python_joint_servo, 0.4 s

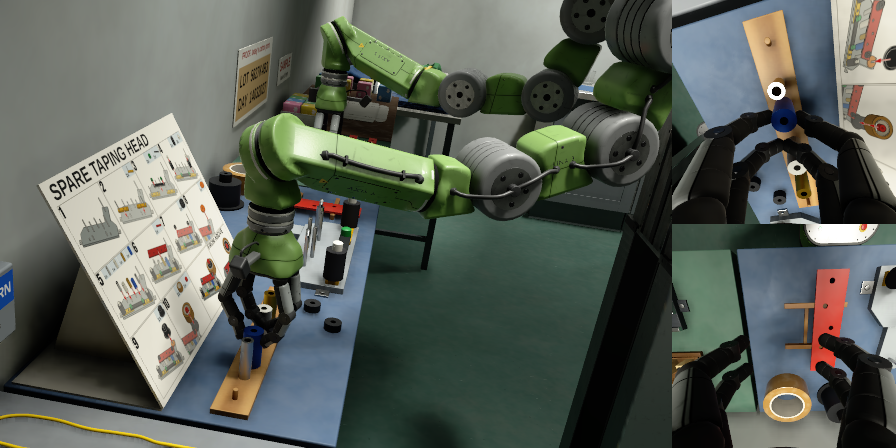R joints 17 15 54 40 126 140 18, 571 -351 129, -1 0 -100, 0 100 0, 77, tips 18 -46 147, 18 47 147, -18 46 147, -18 -46 147. L joints 21 14 44 43 136 126 -81, 555 383 55, 0 0 -100, 97 -26 0, 20, tips 19 17 146, 18 -18 146, -18 -6 145, -18 5 145. Torso joints 781. Base. Camera 415 1180 525, 7 -93 -35, -98 -12 13
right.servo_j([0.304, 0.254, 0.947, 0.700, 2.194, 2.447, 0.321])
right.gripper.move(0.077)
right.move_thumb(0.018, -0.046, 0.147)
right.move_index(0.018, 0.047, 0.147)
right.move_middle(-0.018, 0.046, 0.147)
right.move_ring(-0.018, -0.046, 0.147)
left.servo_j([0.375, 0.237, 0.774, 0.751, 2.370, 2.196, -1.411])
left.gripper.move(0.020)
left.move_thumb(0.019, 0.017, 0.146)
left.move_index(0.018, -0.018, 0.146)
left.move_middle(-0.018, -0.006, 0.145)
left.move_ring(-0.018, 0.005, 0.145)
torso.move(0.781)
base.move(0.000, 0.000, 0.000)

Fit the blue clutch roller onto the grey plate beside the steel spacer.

right.servo_j([0.304, 0.253, 0.948, 0.700, 2.194, 2.447, 0.321])
right.gripper.move(0.076)
right.move_index(0.018, 0.047, 0.146)
left.servo_j([0.371, 0.220, 0.823, 0.751, 2.337, 2.248, -1.444])
left.gripper.move(0.005)
left.move_thumb(0.019, 0.006, 0.142)
left.move_index(0.018, -0.001, 0.140)
left.move_middle(-0.018, 0.009, 0.139)
left.move_ring(-0.018, -0.008, 0.138)
